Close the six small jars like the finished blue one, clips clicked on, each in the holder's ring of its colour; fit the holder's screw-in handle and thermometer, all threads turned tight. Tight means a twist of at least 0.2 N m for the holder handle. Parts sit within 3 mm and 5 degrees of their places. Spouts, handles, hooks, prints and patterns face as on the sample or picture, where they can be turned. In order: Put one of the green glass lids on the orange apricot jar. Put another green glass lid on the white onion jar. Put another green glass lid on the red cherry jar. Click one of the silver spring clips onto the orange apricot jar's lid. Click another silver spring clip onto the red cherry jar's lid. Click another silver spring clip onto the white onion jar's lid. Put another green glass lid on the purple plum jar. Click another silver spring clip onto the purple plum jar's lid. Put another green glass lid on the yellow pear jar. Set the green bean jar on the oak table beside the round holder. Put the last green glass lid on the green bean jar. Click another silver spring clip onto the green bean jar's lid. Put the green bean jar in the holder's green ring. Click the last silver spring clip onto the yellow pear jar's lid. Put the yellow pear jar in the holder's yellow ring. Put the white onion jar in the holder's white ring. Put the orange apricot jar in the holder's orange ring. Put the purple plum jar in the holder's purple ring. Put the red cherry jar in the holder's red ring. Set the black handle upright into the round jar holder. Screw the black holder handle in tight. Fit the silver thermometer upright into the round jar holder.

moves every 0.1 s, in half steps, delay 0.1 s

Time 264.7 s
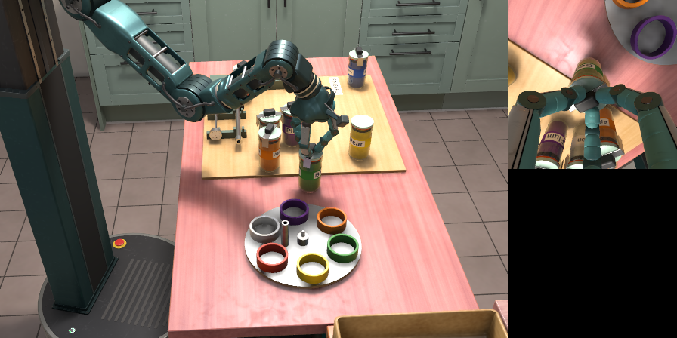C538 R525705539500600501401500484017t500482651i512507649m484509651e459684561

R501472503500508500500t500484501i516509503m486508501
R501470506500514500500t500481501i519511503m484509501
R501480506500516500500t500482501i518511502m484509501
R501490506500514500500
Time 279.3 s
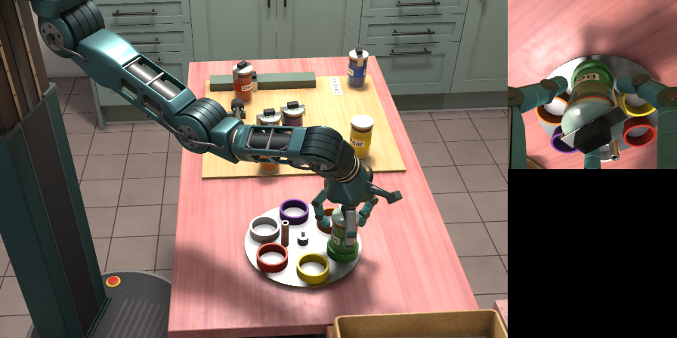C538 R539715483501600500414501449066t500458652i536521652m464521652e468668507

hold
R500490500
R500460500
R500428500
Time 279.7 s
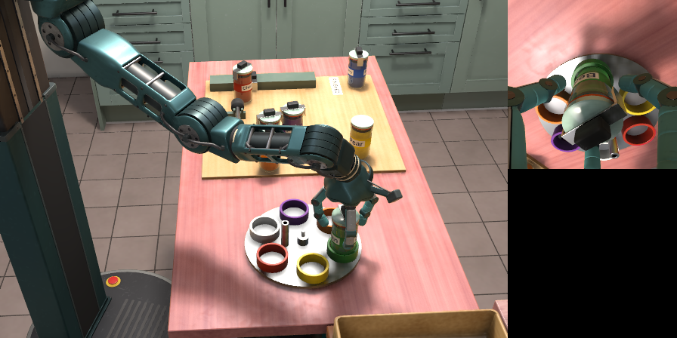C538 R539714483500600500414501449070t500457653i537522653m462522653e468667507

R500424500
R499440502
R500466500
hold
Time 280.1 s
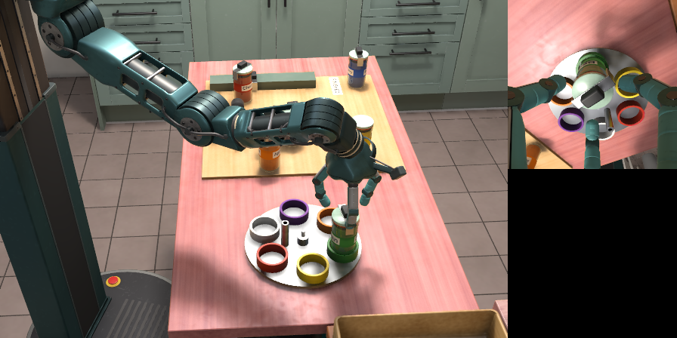C538 R539699483501600500414501449070t500457653i537522653m462522653e470662506

hold
hold
R515486540500494500500t500503500i498499500m503498500
R531474583500486500500t500509500i493496500m508496500
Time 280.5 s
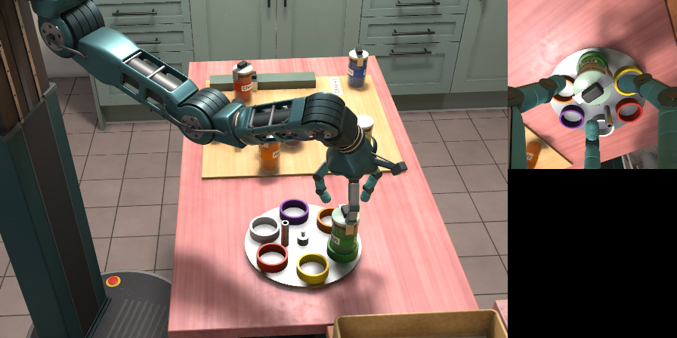C538 R539698483501600500414501449070t500457653i537522653m462522653e470661506

R537476610500482500500t500513500i490494500m511494500
R534484623500482500500t500513500i489494500m511494500
R530492630500480500500t500512500i489494500m511494500
R525494629500478500500t500506500i495497500m505497500
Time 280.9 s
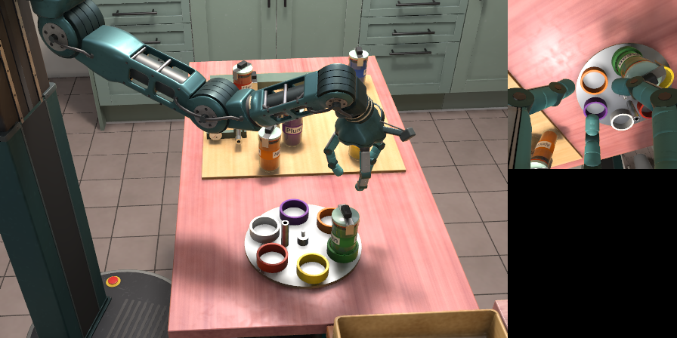C538 R546693505501600500421501439046t500470653i528516653m472516653e475661517

R519496628500478500500t500504500i495497500m505497500
R511498630500480500500t500504498i496498498m505497498
R505500631502480501500t500510496i489493495m512493494
R501500630502480501500t500499500i499499500m501500500
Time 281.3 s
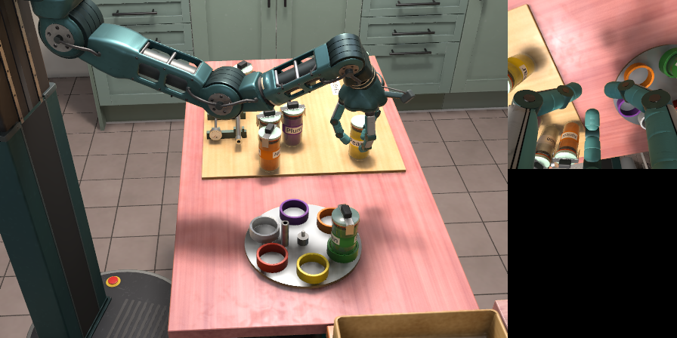C538 R550693533500600500432500427030t500478652i521512652m480512653e479663532

R494500631500480500500t500496502
R487502631500478500500t500495502
R479502631500478500500
R474504628500478500500
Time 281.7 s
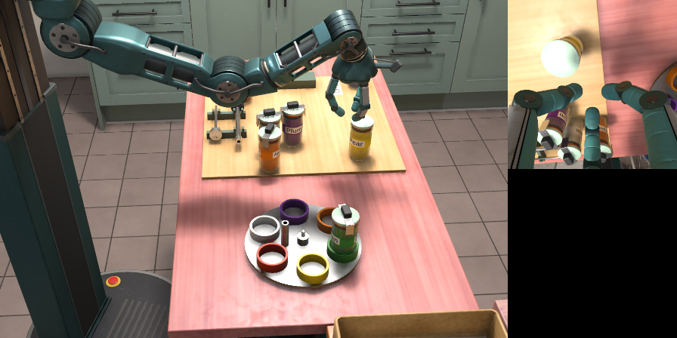C538 R549693562500600500444500417027t500478652i519511652m481511652e480665547

R468504626502480501500
R462506625502480501500
R456506623500478500500
R451506620500478500500
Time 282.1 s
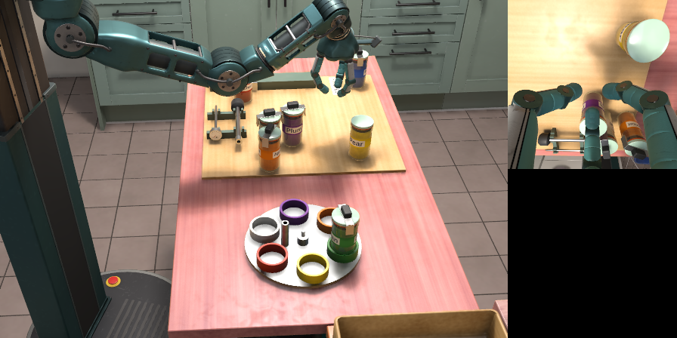C538 R542694590500600500458500409028t500477652i519511652m481511652e478668563

R445506619503480499500
R440508615502480501500
R434510610500478500500
R428512608500478500500
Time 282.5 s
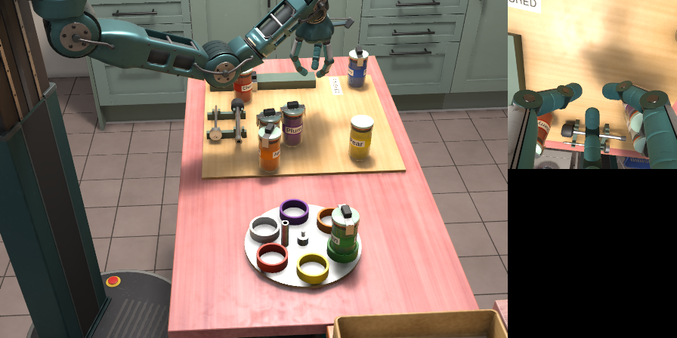C538 R530695616500600500473500404028t500477652i519511652m481511652e472670577

R421512604502478501500
R417512602502478501500
R413516597500480500500
R410522590500480500500
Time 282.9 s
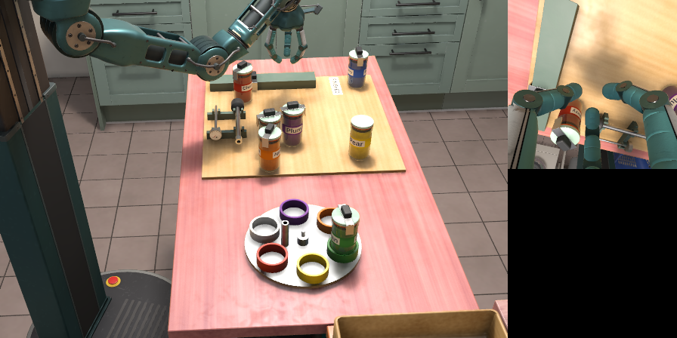C538 R512698639500600500490500400028t500477652i519511652m481511652e463674589

R412534580502480501500
R422544564502482501500
R453548537
R485546512
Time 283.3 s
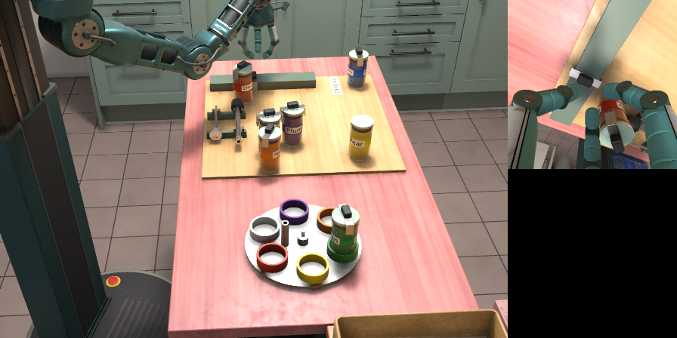C538 R494705656500600500505500400028t500477652i519511652m481511652e453679598

R501528498
R502510497
R501500498500498500500
hold
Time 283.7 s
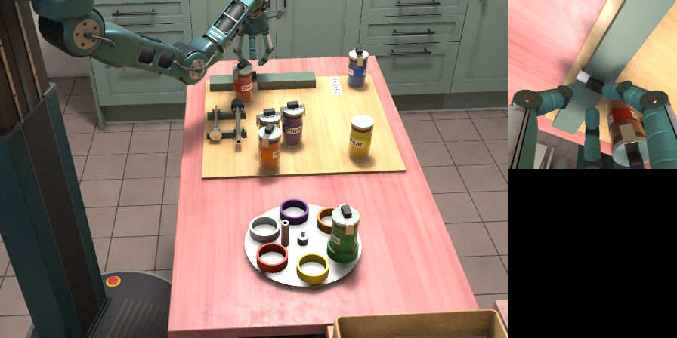C538 R492712658500600500505500400028t500477652i519511652m481511652e450682597

R500498500500500500500
R500504500
R501528498500498500500
R499550497500494500500
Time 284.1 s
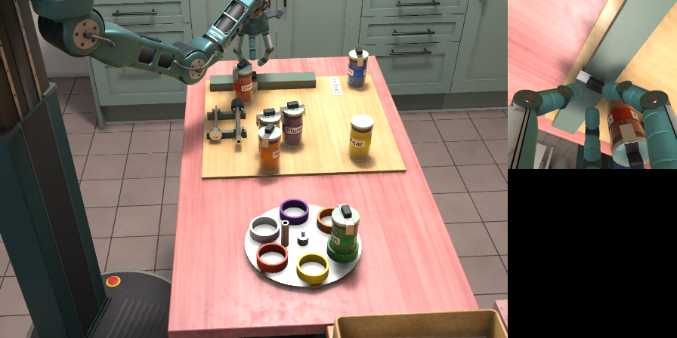C538 R492712658500600500506500400028t500477652i519511652m481511652e451682597

R499548497
R500532500
R500514500
hold
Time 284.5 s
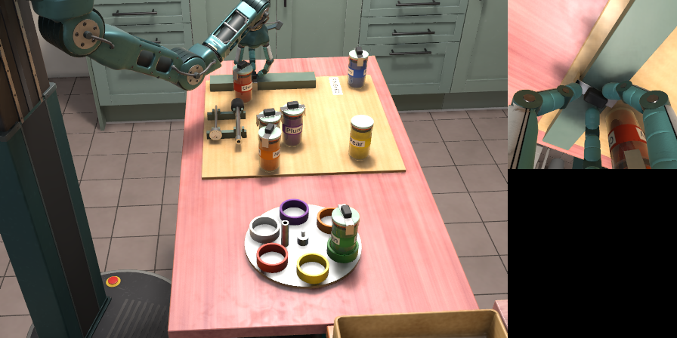C538 R492721657500600500509500400028t500477652i519511652m481511652e449685596

hold
R500500500t500503500i498499500m502499500
Rt500505500i496498500m504498500
Rt500505500m504497500
Rt500505500i496498500m504497500
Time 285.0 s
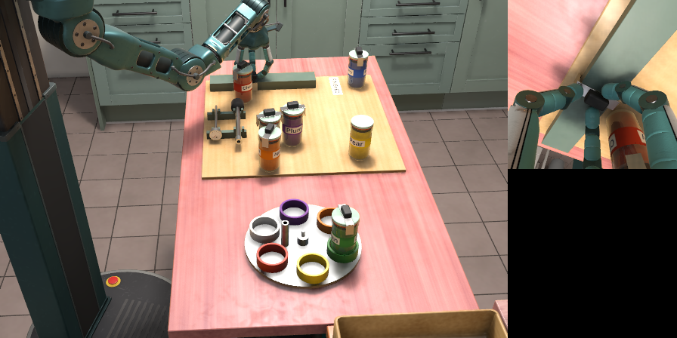C538 R492721657500600500509500400024t500480652i518510652m482510653e449685596

Rt500501500i499500500m501499500
Rt500511494i486492492m515492491
Rt500521487i473485481m527484480
Rt500523485i469482476m531482475
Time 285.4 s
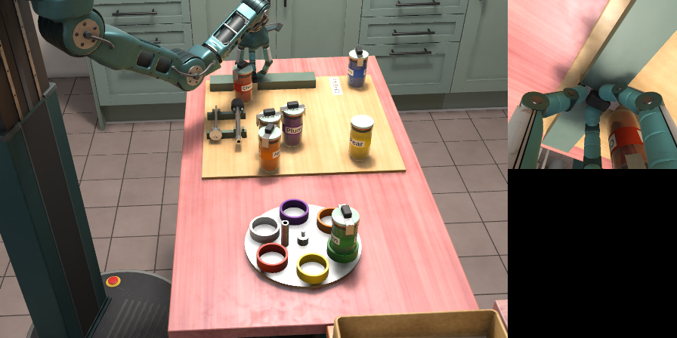C538 R492721657500600500509500400015t500486651i515508652m486508652e449685596

R500494500t500522486i467481473m532481473
R500456500i467481472m533481472
R503418499499498497500t500521486
R514414490497486482500i466481472
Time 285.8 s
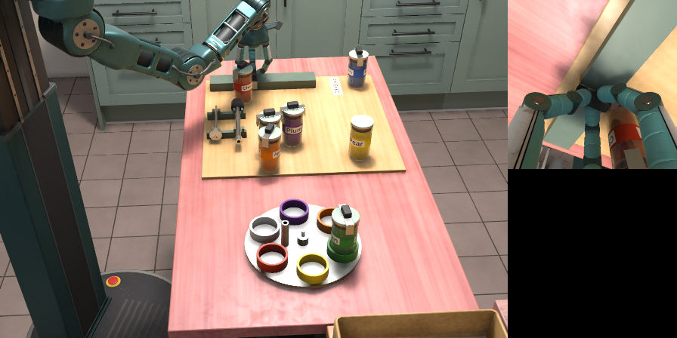C538 R492718657500600500509500400010t500490649i513508651m487507651e450684596

R527430479495474466500m533481472
R536454473493468455500
R541472469489464450500
R543482465484460450500
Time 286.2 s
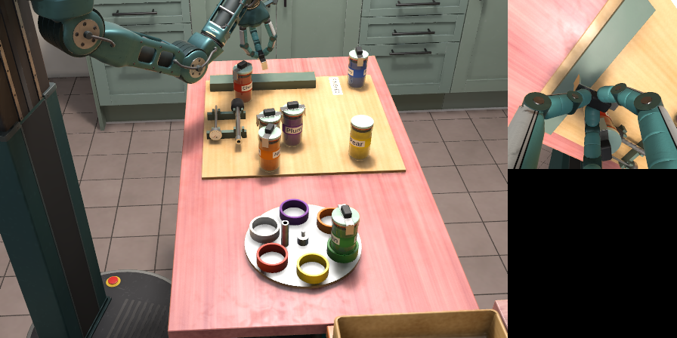C538 R498702654522597499524494403010t500490649i513508651m487507651e450681598

R543484465481458451500
R541488464480458452500
R542490463479458454500t500520487i466482472m534482472
R542490460475458456500i466482472m534482471
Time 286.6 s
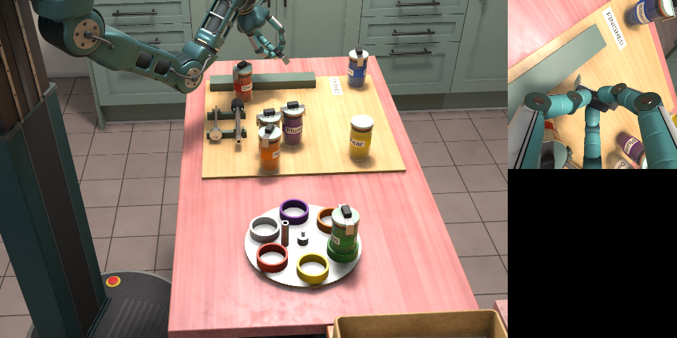C538 R508699646557582501546469417010t500490649i513508651m487507651e447687595

R542490460473456457500i466482471m534482471
R542490460471456460500i466482471m534482471
R541490457469456462500i466482471m534482471
R538492458468456464500i466482471m534482471
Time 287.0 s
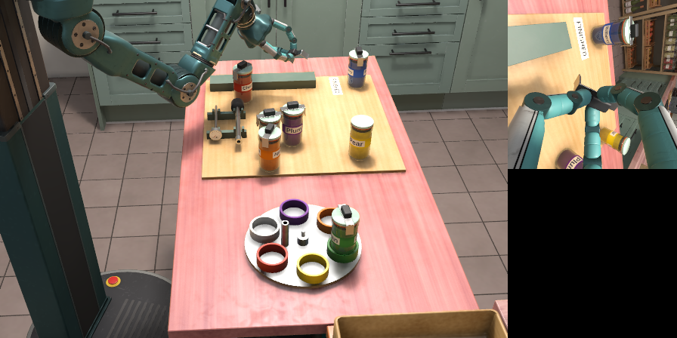C538 R518696638579561509554439442010t500490649i513508651m487507651e445693589

R539492456467454465500i466482471m534482471
R539492456465454469500i466482471m534482471
R539492453461454471500i465482471m534482471
R538492455460454473500i465482471m534482471
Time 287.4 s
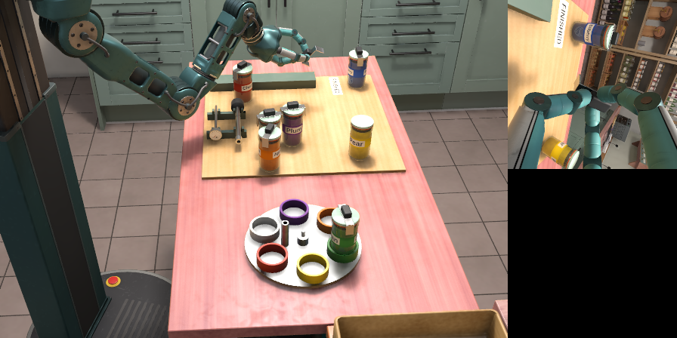C538 R527694629586543526549415479010t500490649i513508651m487507651e446698581

R536494454459454475500i465482471m535482471
R535494451460452477500i465483471m535483471
R535492451458452481500i465483471m535483471
R535492451456454484500i465483471m535483471
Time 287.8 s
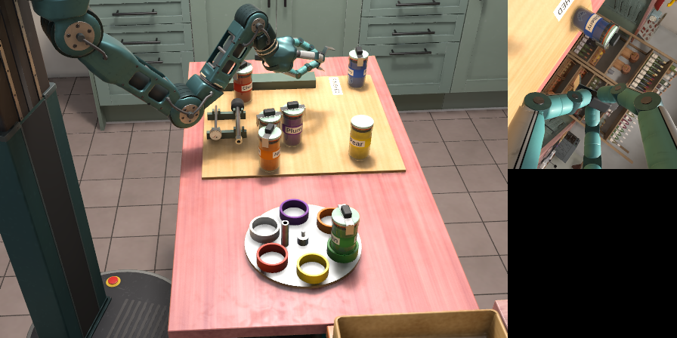C538 R535692619582537544532407520010t500490649i513508651m488507651e450698574

R534492450455454486500i465483471m535483471
R532492452455454489500t500520488i465483471m535483471
R532492452454454490500i465483471m535483471
R532492449453454492500i465483471m535483471
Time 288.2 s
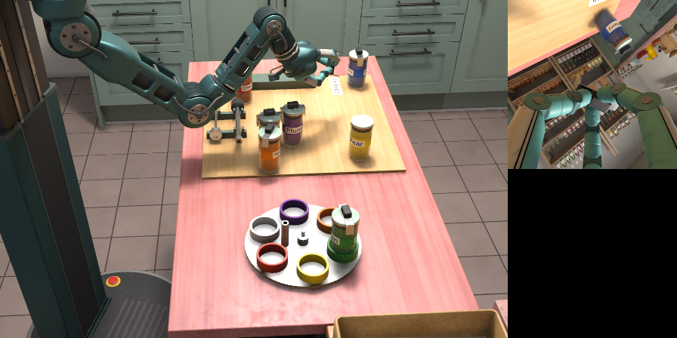C538 R542691608568546557508418557010t500490649i513508651m488507651e458693568

R530494448451454495500i465483471m535483471
R527494449452454498500i465483471m535483471
R527494449452454501500t500519488i465483472m535484472
R527494449450456504500i465484472m535484472
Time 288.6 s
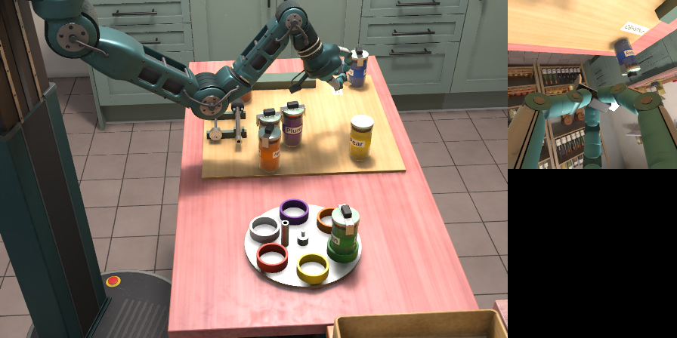C538 R548690597550564558480443580010t500490649i513508651m488507651e467685565

R525496449451456507500i465484472m534484472
R525496449453456508500i465484472m534484472
R523498448451456510500i465484472m535484472
R522500450449458513500i465484472m535484472
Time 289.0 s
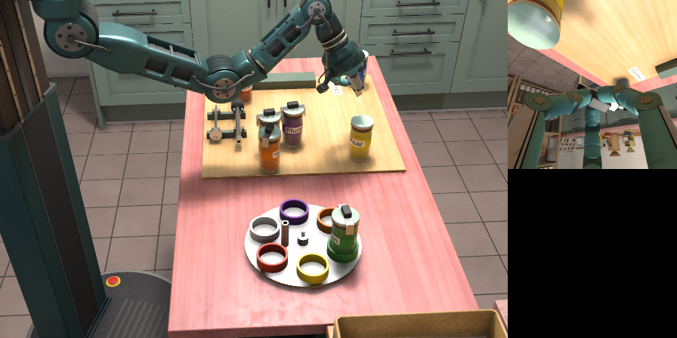C538 R554689585529585544454472584010t500490649i513508651m487507651e475672563

R520502449451460514500t500518489i465484472m535484472
R518506452454460516500i465484472m535484472
R516510456459464517500i465484472m535484472
R513514468468474513500i465484472m535484472
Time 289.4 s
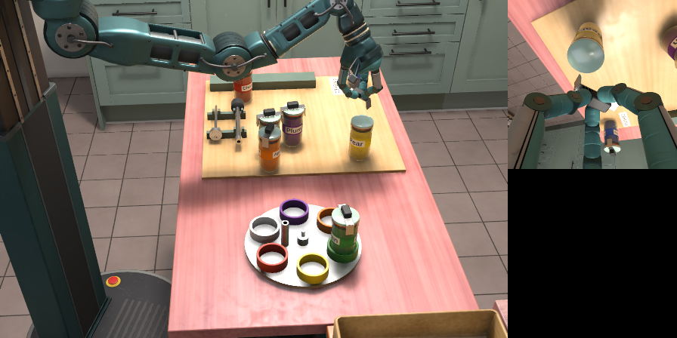C538 R558691573508598516431494572010t500490649i513508651m487507651e481658564

R507518481480484509500i465484472m535484472
R503512492491494504500i465484471m535484471
Ri465484471m535484471
R500500500i465484471m535484471
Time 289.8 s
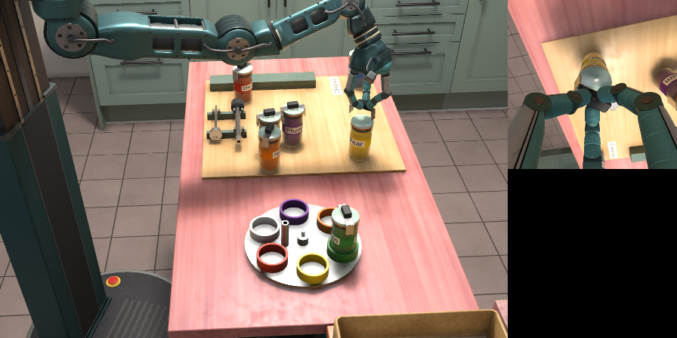C538 R560694568500600500421500562010t500490649i513508651m488507651e483650565

Ri464484471m535484471
Ri464484471m535484471
R506508499i464484471m535484471
R508518498500498500500i464484471m535484471
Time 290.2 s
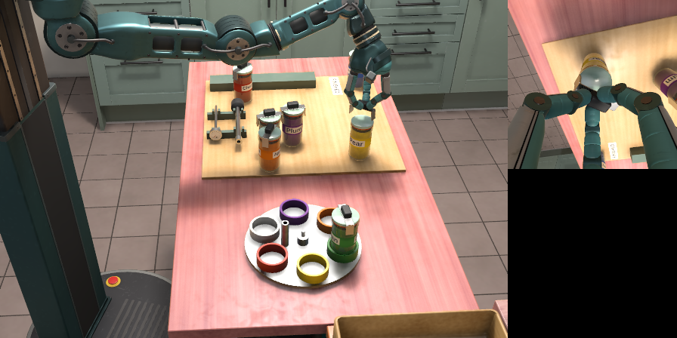C538 R560694568500600500422500562010t500490649i513508651m487507651e483651565

R507528497i464484471m536484471
R503538499t500517490i464484471m536484471
R500534500i464484471m536484471
R500524500i464484471m536485471
